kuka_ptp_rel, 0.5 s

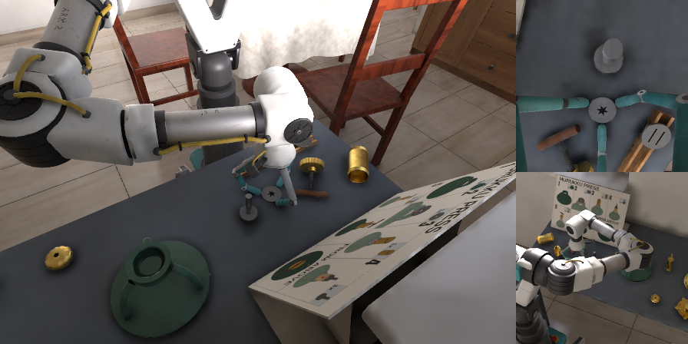R joints 77 34 -89 110 -110 86 79, 429 -41 -17, 2 0 -100, -100 3 -2, 51, tips 0 -32 171, 28 16 171, -27 16 171. Torso joints 255. Camera 792 -283 560, -59 32 -74, 47 88 2

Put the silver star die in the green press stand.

PTP_REL {A1 -0.07, A2 0.20, A3 0.00, A4 0.22, A5 -0.16, A6 -0.18, A7 0.06}
GRIP(40.6)
SET_thumb({thumb_x 0.0, thumb_y 5.0, thumb_z -3.8})
SET_index({index_x -4.8, index_y -3.0, index_z -3.5})
SET_middle({middle_x 4.7, middle_y -1.9, middle_z -4.0})
